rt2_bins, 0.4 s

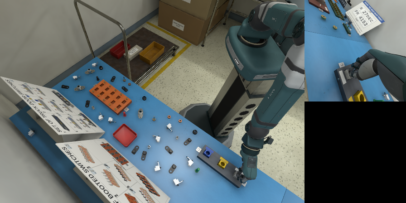R 195 543 54, 5 5 -100, 22 97 6, 0, tips 15 40 125, 24 52 125, 6 54 125. Base. Camera 609 645 870, -7 -53 -85, -99 10 2

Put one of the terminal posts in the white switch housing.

0 128 128 128 128 128 128 221 128 120 128 128 137 128 128 135 128 128 128 128
